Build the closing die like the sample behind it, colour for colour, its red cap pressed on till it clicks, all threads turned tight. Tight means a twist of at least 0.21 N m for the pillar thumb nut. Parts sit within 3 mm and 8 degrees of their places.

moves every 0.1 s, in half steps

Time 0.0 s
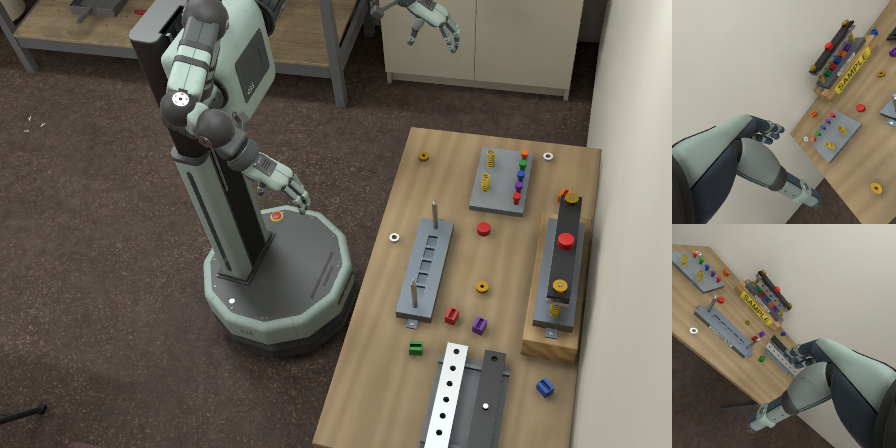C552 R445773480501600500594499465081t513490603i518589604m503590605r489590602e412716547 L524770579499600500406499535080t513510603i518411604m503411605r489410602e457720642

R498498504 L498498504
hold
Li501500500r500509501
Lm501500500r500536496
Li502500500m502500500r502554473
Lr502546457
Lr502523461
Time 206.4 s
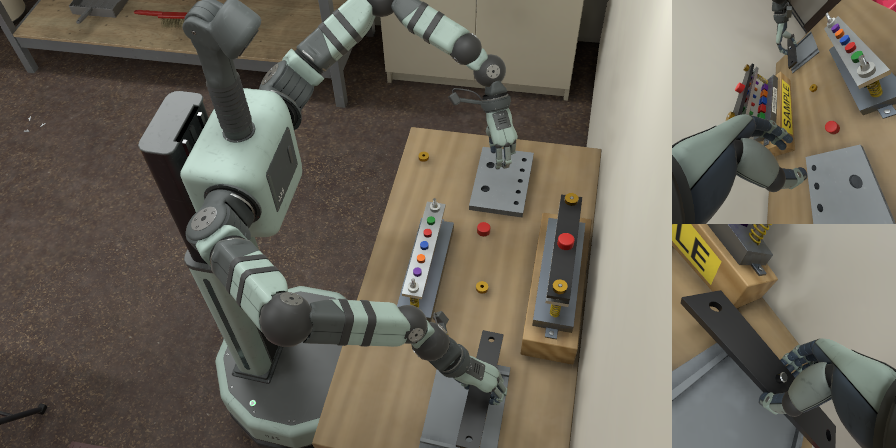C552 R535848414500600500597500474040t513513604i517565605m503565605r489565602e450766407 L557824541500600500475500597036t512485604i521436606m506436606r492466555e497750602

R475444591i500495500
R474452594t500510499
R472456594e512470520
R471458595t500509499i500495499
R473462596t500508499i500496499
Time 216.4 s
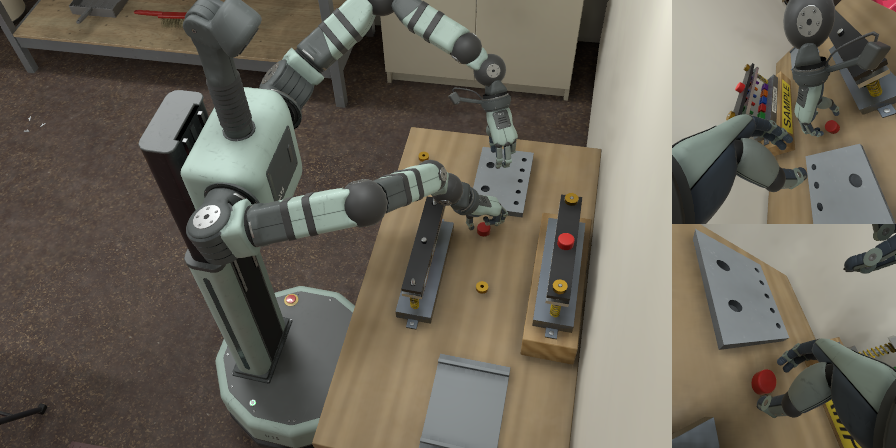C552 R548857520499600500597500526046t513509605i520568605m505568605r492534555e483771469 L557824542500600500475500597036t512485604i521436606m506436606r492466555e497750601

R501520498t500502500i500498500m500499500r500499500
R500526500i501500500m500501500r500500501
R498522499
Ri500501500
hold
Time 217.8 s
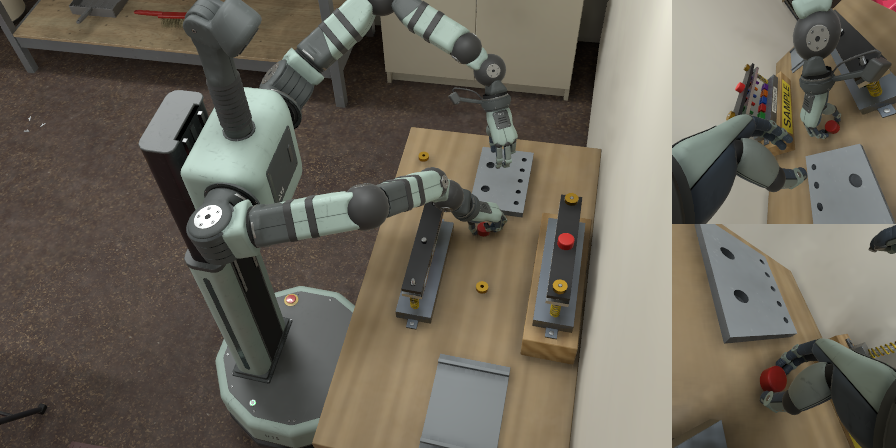C552 R549862520500600500597500526035t513516605i520563605m505563605r492534556e484775470 L557824542500600500475500597036t512485604i521436606m506436606r492466555e497750601

Rt500504500i500495500
Ri500498500m500499500r500500499
Rt500508498i500496499m500496499r500500498
Rt501513497i499494499m500494498r500500497
Rt501513497i499493498
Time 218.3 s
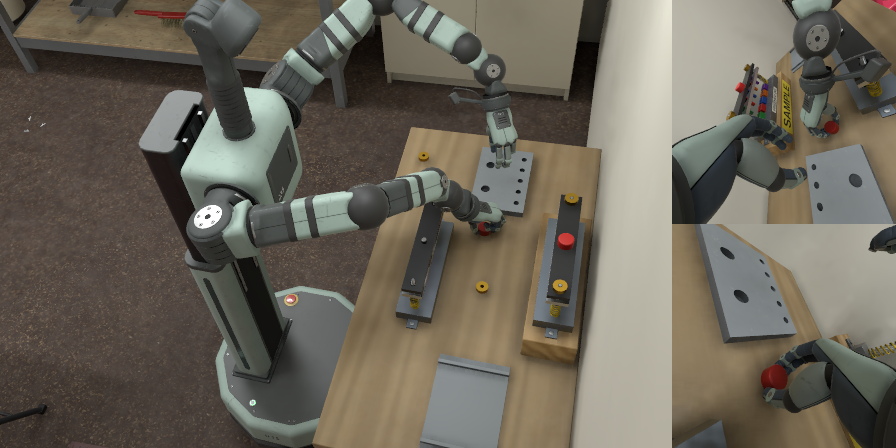C552 R549862520500600500597500526025t513521604i520559605m505557605r492534554e484775470 L557824542500600500475500597036t512485604i521436606m506436606r492466555e497750601

R496494498t501511498i499492499m500495499r500500498
R496472498t500507499i500493499m500497500r500500498
R493446496t500504499i500496499m500499500r500500498e496470487
R485422490t500503499i500497499r500500498
R475410483i499498499m500500499r500501498
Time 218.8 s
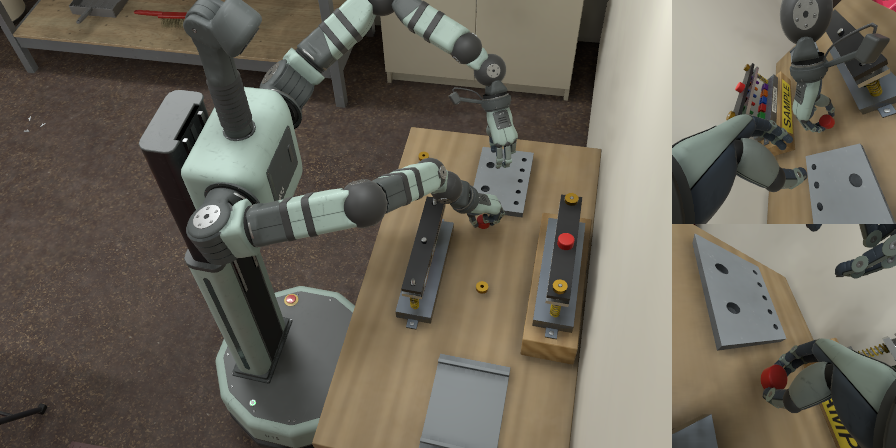C552 R548852519500600500597500526025t513520604i520559605m505557605r492534551e483768467 L557825542500600500475500597036t512485604i521436606m506436606r492466555e497750601

R461408471501498498500
R448416462t501503500r500501500
R438428454t501504499i500496499m500499500
R431440451t501507499i500495499m500498500r500501500
R425454445t501509498i500494499m500497499r500501498e461458432
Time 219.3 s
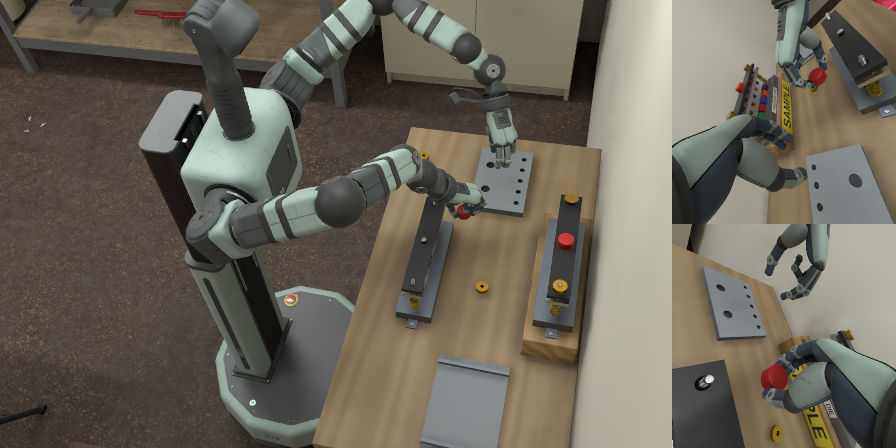C552 R533831508501600500596499526025t513520604i520559605m505557605r492535550e474748452 L557824542500600500475500597036t512485604i521436606m506436606r492466555e497750601

R419466443m500497499e457468431
R419478443e455474434
R425490445t501507499m500498500r500500498e458482442
R442502459t501505499i499496499m500499500r500500499e471494456
R464510474t501504499
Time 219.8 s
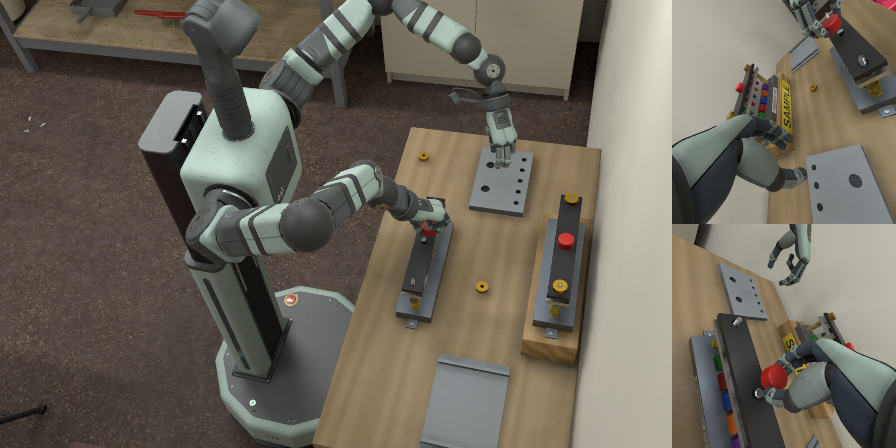C552 R514826494501600500596499526024t513521604i520559605m505557605r492536547e462742435 L557824542500600500475500597036t512485604i521436606m506436606r492466555e497750601

R483508489t500503500i499498500r500499502
Rm501500500
Ri500497500r500499502
Rr500500502
Ri500497499m500499500
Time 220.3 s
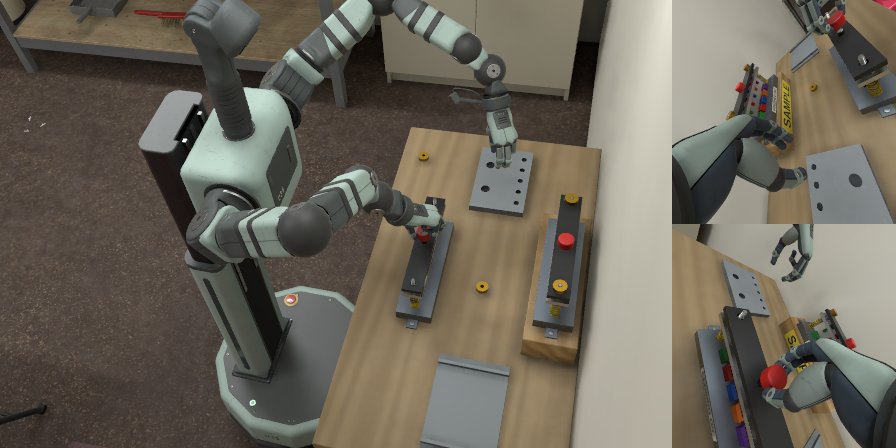C552 R512828492500600500596500526026t513520605i520559606m506557605r492535550e462742434 L557825542500600500475500597036t512485604i521436606m506436606r492466555e497750601

Rt501502499i499498499m499500500
Rr500499501
Rt501501500r500499502
R496500498t500503500i500497500m500499500
R496502498502500501500t500505499r500500501
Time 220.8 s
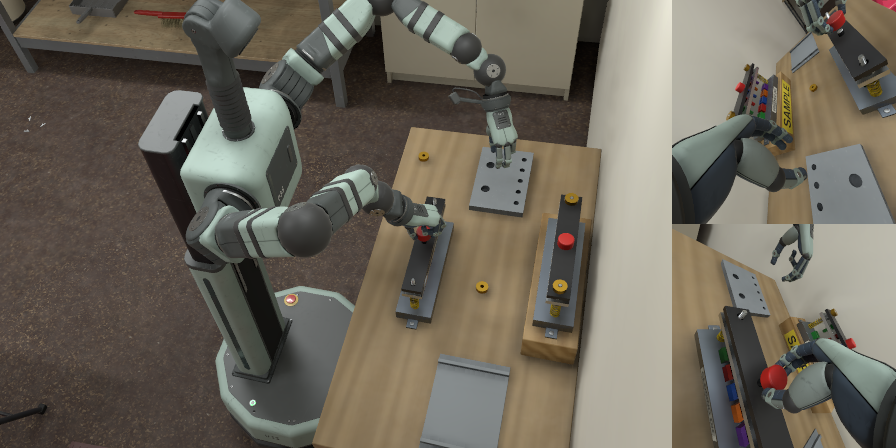C552 R512828492500600500596500526026t513519605i520559605m505557605r492534552e462742434 L557824542500600500475500597036t512485604i521436606m506436606r492466555e497750601

R497506496504500502500t500506499i500496500m500498500r500501498
R499510497
R498512499t500504499
R497510501i499497499
R496508500t500502499m500499499r500500501
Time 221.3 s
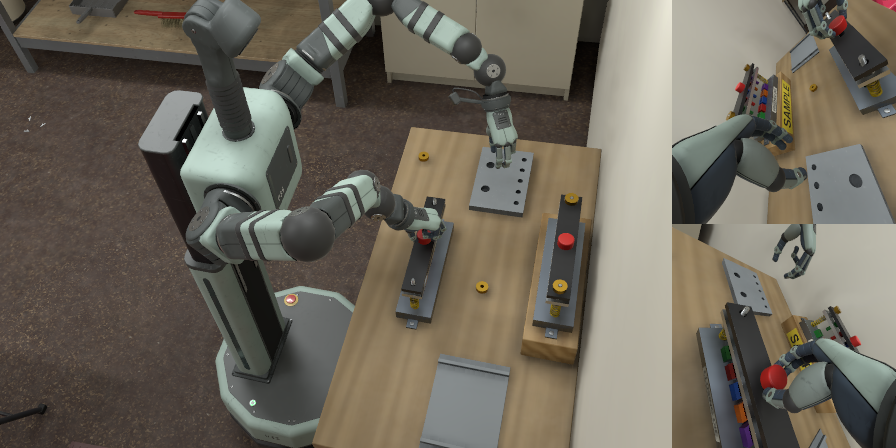C552 R512830492499600502596500526025t513520604i520559606m505557605r492535550e463744433 L557824542500600500475500597036t512485604i521436606m506436606r492466555e497750601

R496508498t500502500r500499502
R496506498i500498500m501500500
Rt501504500i500497500
Rt501505499m500499500
R498500499r500500499
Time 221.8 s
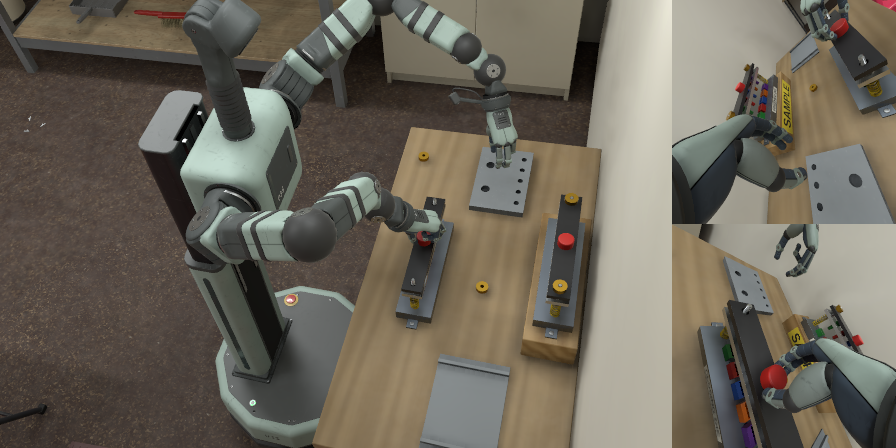C552 R512832492499600502596500526026t513520605i520559606m506557605r492534552e463745433 L557824542500600500475500597036t512485604i521436606m506436606r492466555e497750601

Rt500503499i500497499
Rt500502500i500498499r500501500
R496502498m500500499r500500501
R496504498t500502500
R498504499t500503500
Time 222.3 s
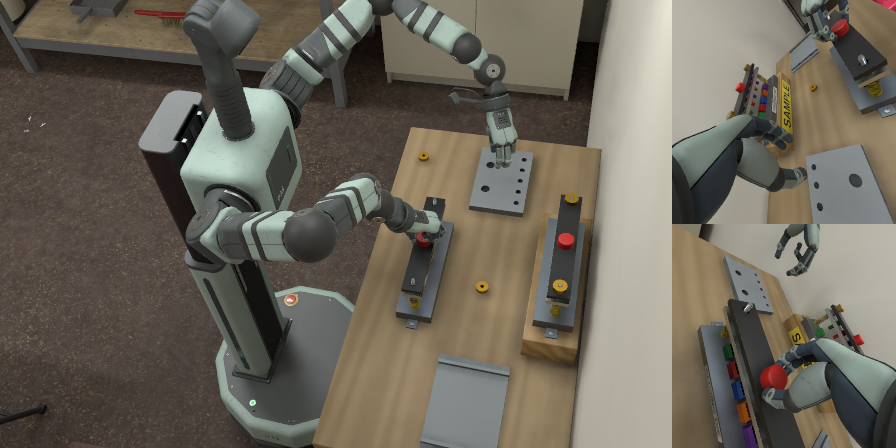C552 R512832492499600502596500526026t513519605i520559605m505557605r492534552e464745433 L557824542500600500475500597036t512485604i521436606m506436606r492466555e497750601

R498502499i499497500r500500501
Rt500504499m500499500
Rr500500499
Rr500500499
Rt500502499
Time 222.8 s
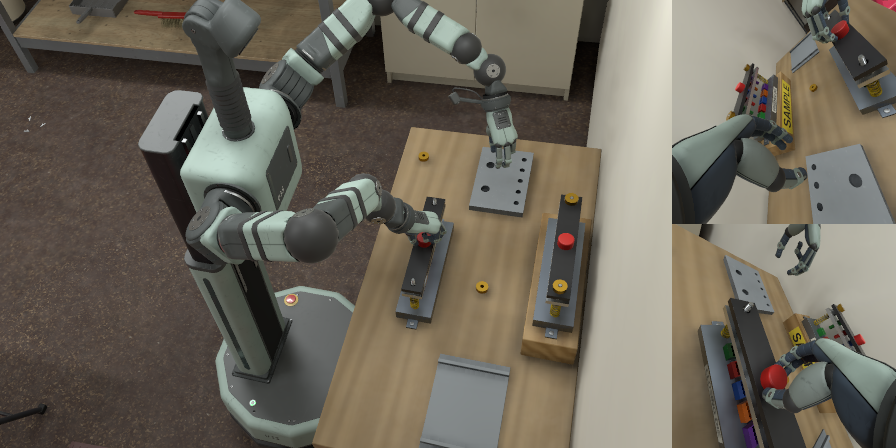C552 R512833492499600502596500526025t513520604i520559606m505557605r492534552e464745433 L557824542500600500475500597036t512485604i521436606m506436606r492466555e497750601

Rt500501500i500498499
Ri500499500m500499500
Rt500500501i500501500m500501500
Rt500499500
Ri500501500m500502500
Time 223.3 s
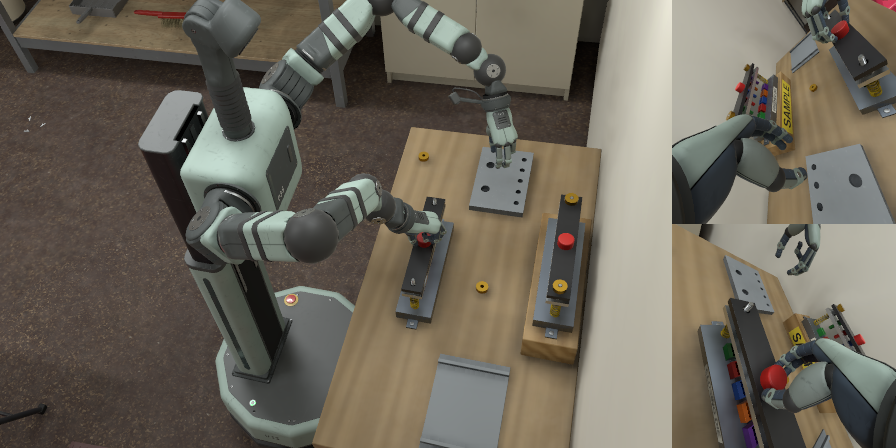C552 R512833492499600502596500526027t513519605i520560606m505557605r492534552e464745433 L557824542500600500475500597036t512485604i521436606m506436606r492466555e497750601

Ri500502500m500502500
Rt500497500i500504500m500504500
Rt500493500i500507500m500507500r500500502
Ri500507500m500508501
Rr500500503
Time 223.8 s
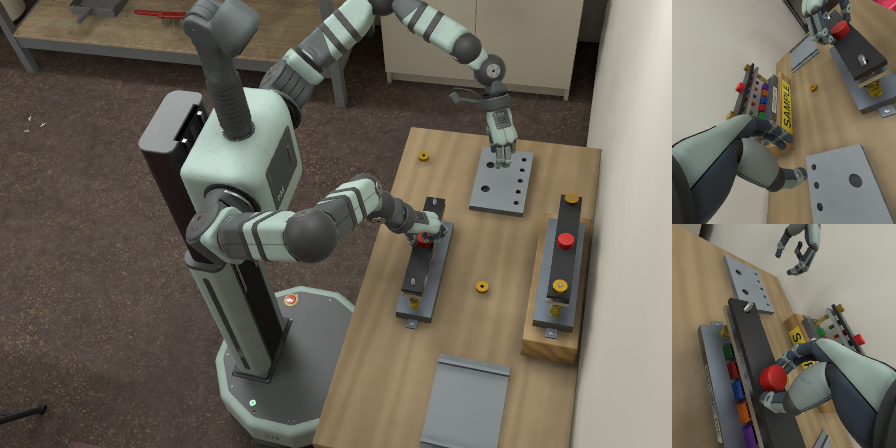C552 R512833492499600502596500526039t513513605i520566606m505564605r492534553e464745433 L557824542500600500475500597036t512485604i521436606m506436606r492466555e497750601

Ri500502500
Rm500501500
hold
R496488500
R496478500
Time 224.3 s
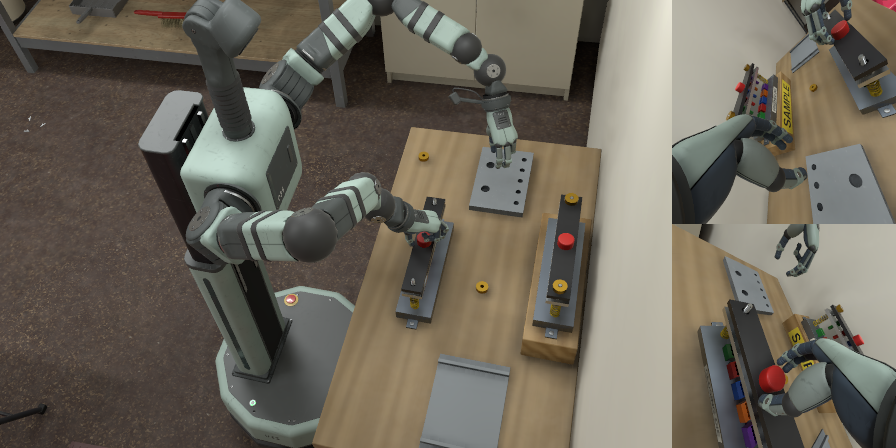C552 R512831492499600502596500526044t513511605i520568606m505567606r492534555e463745433 L557825542500600500475500597036t512485604i521436606m506436606r492466555e497750601

R496476503498500499500
R497482505496500498500
R498490504
hold
hold
hold
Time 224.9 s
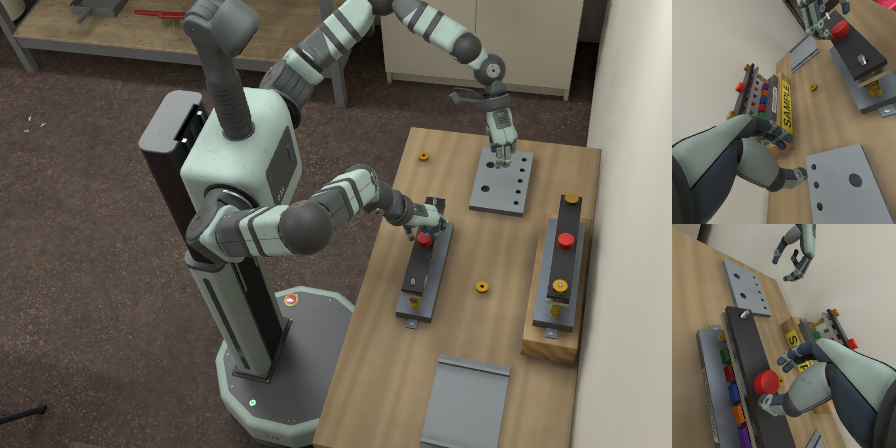C552 R512828493500600500596500526044t513511605i520568606m505567605r492534555e462742435 L557825542500600500475500597036t512485604i521436606m506436606r492466555e497750601

Rt500502500i500498500m500498500
Rt500506500i500495500m500494500
Rt500509500i500491500m500491500
Rt500511500i500489500m500489500
Rt500511500i500489500m500488500
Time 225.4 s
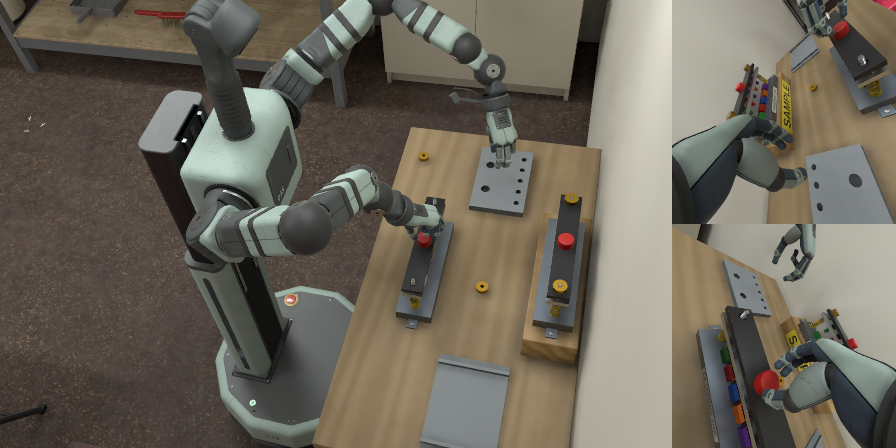C552 R512828493500600500596500526025t513520605i520558606m505557606r492534555e462742434 L557824542500600500475500597036t512485604i521436606m506436606r492466555e497750601

Rt500511500m500494500
Rt500504500i500493500m500494500
Rt500503500i500495500m500496500
Rt500502499i500497499m500498499
Rt500507498i499496498m500496498r500500499
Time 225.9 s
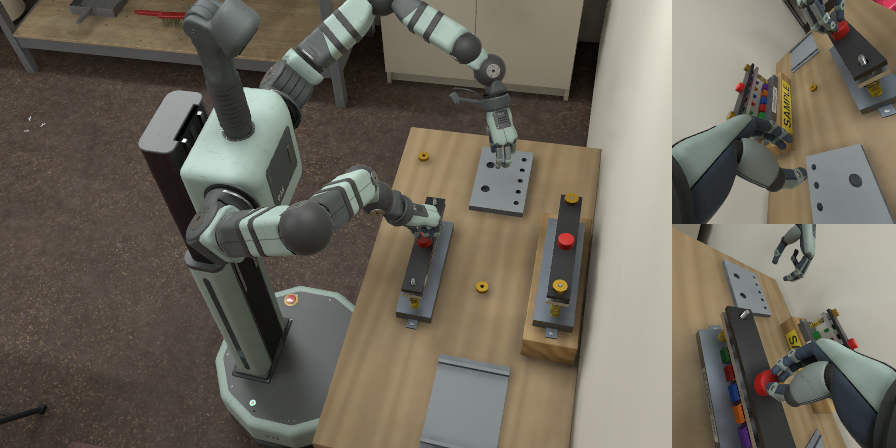C552 R512828493500600500596500526008t513528604i520549605m505549605r492534555e462742434 L557824542500600500475500597036t512485604i521436606m506436606r492466555e497750601

R496500498t500502500i500499500m500499500r500500501
R496504498t500503499i500497499m500498499r500499500
R497510496t500506498i500496499m500496499r500500498
R497512496t500499500i500501500m500501500r500499500
R497516496i500502501m500501501r500500501
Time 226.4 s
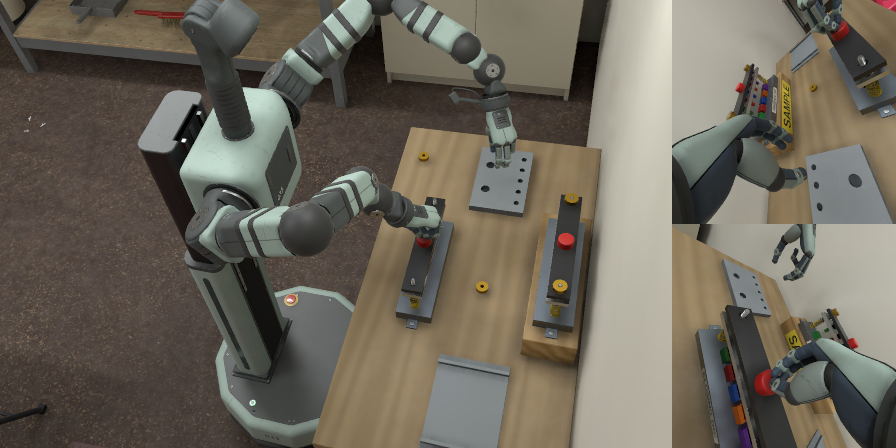C552 R512829493501600501596499526000t513534603i519545604m505546604r492533554e463743434 L557824542500600500475500597036t512485604i521436606m506436606r492466555e497750601

R497520496t500500501i500501500m500501500r500500501
R498526495t501504499i500499500m500498499r500500498
R497530494497500501500
R499534493
Rr500500498
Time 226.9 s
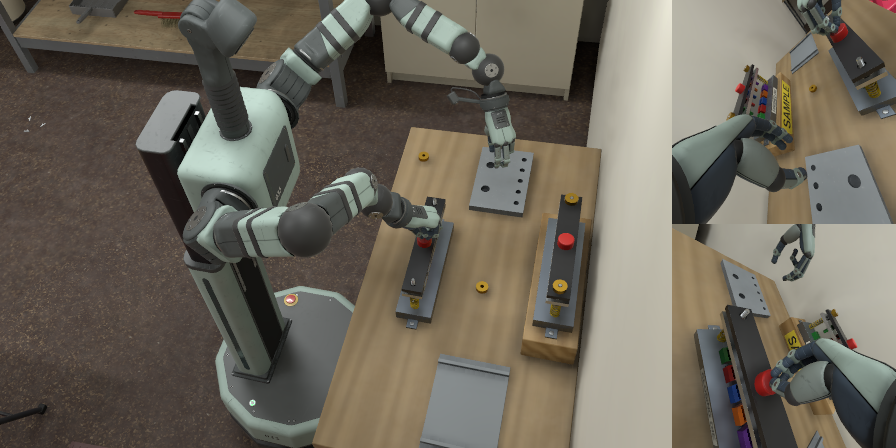C552 R512829493502600501596498526000t513534602i519545604m505544603r492533553e463743434 L556824542500600500475500597036t512485604i521436606m506436606r492466555e497750601

R503502499500500500500
hold
Rt500502500m500500501r500500498
Rr500500498
Rr500500498 L493496501
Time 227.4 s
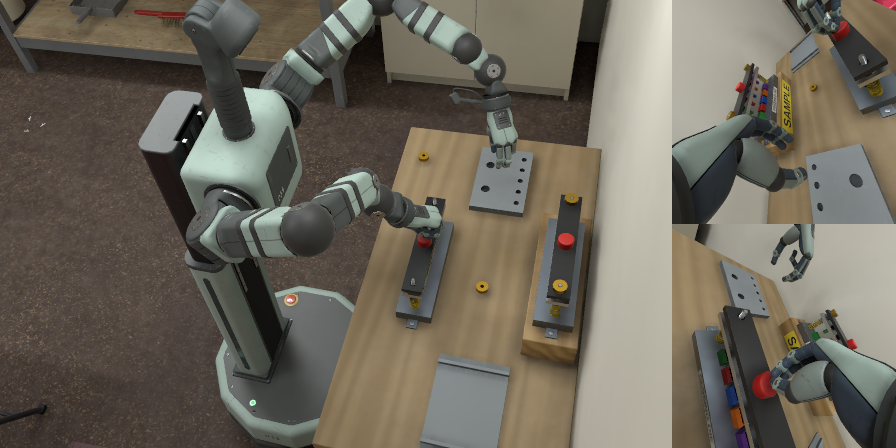C552 R513829493502600501596498526000t513536602i519544604m505545604r492533550e463743434 L557824542500600500475500597036t512485604i521436606m506436606r492466555e497750601

Ri500501500r500500498
Rt500499500m500501500r500501498
R495498497499500502500t500498501i500502501m500502501r500501499
R488494498498500504500t500497501r500501501
R488492498498500504500t499494502i501503501m500503501r500500504
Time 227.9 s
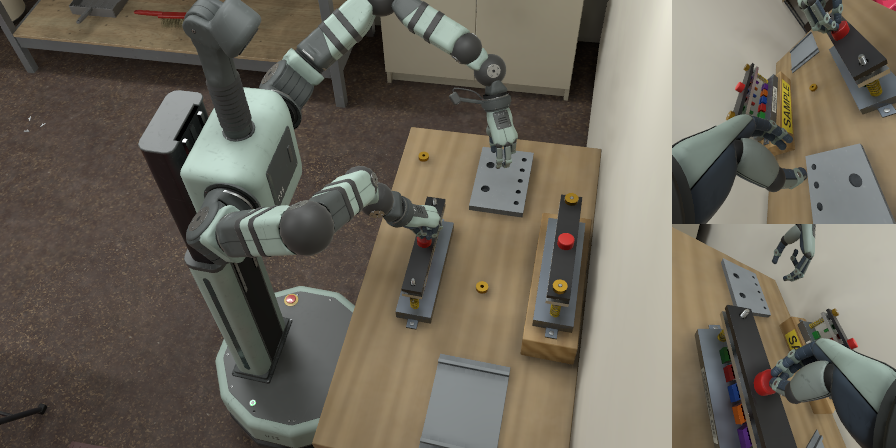C552 R512829493500600500596500526000t513534603i519547605m505546605r492534549e462742435 L557825542500600500475500597036t512485604i521436606m506436606r492466555e497750601

Rr500499505
Rr500499505
Rr500500504
hold
hold
Rt500498500i500502500m500503500
